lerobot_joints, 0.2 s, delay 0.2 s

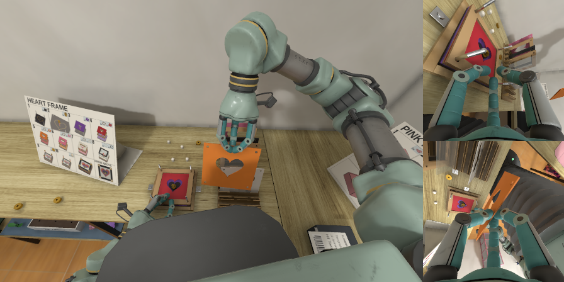R joints 81 32 -61 115 -122 141 52, 361 -115 319, -30 13 -95, -91 27 32, 0, tips 0 -9 145, 6 3 145, -4 3 146. L joints -10 45 -43 125 -20 -22 -115, 361 105 59, 74 -60 -31, 33 -7 94, 14, tips 0 15 147, 13 -7 147, -13 -8 147. Torso joints 388. Base. Camera 101 -13 668, 63 -11 -76, -17 -98 0
{"right_j1.pos": 80.7, "right_j2.pos": 32.2, "right_j3.pos": -60.7, "right_j4.pos": 115.3, "right_j5.pos": -122.1, "right_j6.pos": 140.6, "right_j7.pos": 51.8, "right_grip.pos": 0, "right_thumb_x.pos": 0.0, "right_thumb_y.pos": -8.5, "right_thumb_z.pos": 145.4, "right_index_x.pos": 5.6, "right_index_y.pos": 3.4, "right_index_z.pos": 145.1, "right_middle_x.pos": -4.5, "right_middle_y.pos": 3.4, "right_middle_z.pos": 145.5, "left_j1.pos": -10.5, "left_j2.pos": 44.5, "left_j3.pos": -43.1, "left_j4.pos": 124.7, "left_j5.pos": -20.2, "left_j6.pos": -21.9, "left_j7.pos": -114.7, "left_grip.pos": 10, "left_thumb_x.pos": 0.0, "left_thumb_y.pos": 15.1, "left_thumb_z.pos": 146.6, "left_index_x.pos": 13.3, "left_index_y.pos": -7.1, "left_index_z.pos": 146.6, "left_middle_x.pos": -13.1, "left_middle_y.pos": -7.7, "left_middle_z.pos": 146.9, "t1.pos": 387.6, "forward.pos": 0.0, "left.pos": 0.0, "turn_left.pos": 0.0}

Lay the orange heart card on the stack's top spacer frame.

{"right_j1.pos": 80.7, "right_j2.pos": 32.2, "right_j3.pos": -60.6, "right_j4.pos": 115.4, "right_j5.pos": -122.1, "right_j6.pos": 140.6, "right_j7.pos": 51.9, "right_grip.pos": 18, "right_thumb_x.pos": 0.0, "right_thumb_y.pos": 12.8, "right_thumb_z.pos": 131.2, "right_index_x.pos": -20.5, "right_index_y.pos": -11.5, "right_index_z.pos": 122.1, "right_middle_x.pos": 21.6, "right_middle_y.pos": -12.5, "right_middle_z.pos": 121.4, "left_j1.pos": -20.9, "left_j2.pos": 40.9, "left_j3.pos": -31.0, "left_j4.pos": 124.3, "left_j5.pos": -33.1, "left_j6.pos": -8.4, "left_j7.pos": -116.4, "left_grip.pos": 10, "left_thumb_x.pos": 0.0, "left_thumb_y.pos": 14.9, "left_thumb_z.pos": 146.6, "left_index_x.pos": 13.9, "left_index_y.pos": -8.3, "left_index_z.pos": 146.8, "left_middle_x.pos": -13.9, "left_middle_y.pos": -8.1, "left_middle_z.pos": 146.4, "t1.pos": 387.7, "forward.pos": 0.1, "left.pos": -0.1, "turn_left.pos": 0.0}
